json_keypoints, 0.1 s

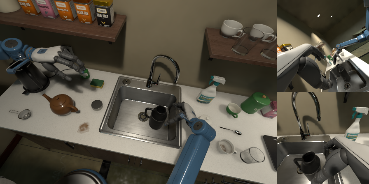R 659 -628 989, 17 53 -83, 95 -32 -1, 136, tips 21 -14 176, 30 147 178, 6 147 178, -18 147 173, -40 145 147. L 637 -55 1246, 5 -66 -75, -6 75 -66, 102, tips 22 -4 177, 33 -128 178, 9 -128 178, -14 -57 94, -30 -55 85. Camera 211 -446 1775, 59 6 -81, 18 -98 6
{"right": {"points": [638.5, -691.7, 1088.4, 585.4, -602.5, 989.8, 733.3, -653.0, 988.4], "thumb": [21.4, -13.9, 175.8], "index": [29.9, 146.8, 177.5], "middle": [5.7, 147.0, 177.9], "ring": [-17.7, 147.2, 172.7], "little": [-39.7, 144.6, 146.9]}, "left": {"points": [630.9, 24.2, 1335.8, 633.0, -9.3, 1205.3, 640.7, -100.7, 1286.4], "thumb": [21.6, -4.4, 177.0], "index": [33.4, -128.3, 178.2], "middle": [8.7, -127.9, 177.9], "ring": [-14.0, -57.2, 93.6], "little": [-30.1, -55.4, 84.5]}}

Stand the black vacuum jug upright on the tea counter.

{"right": {"points": [658.0, -664.5, 1059.3, 596.3, -582.2, 959.7, 748.5, -617.4, 958.9], "thumb": [21.4, -12.0, 175.9], "index": [29.9, 145.0, 177.9], "middle": [5.7, 147.2, 177.9], "ring": [-17.8, 146.7, 172.7], "little": [-39.8, 145.5, 146.7]}, "left": {"points": [631.6, 24.2, 1335.4, 633.7, -9.4, 1205.0, 641.4, -100.7, 1286.0], "thumb": [21.7, -4.4, 177.1], "middle": [8.7, -127.8, 177.9], "ring": [-14.1, -57.6, 93.5], "little": [-30.2, -55.3, 84.0]}}
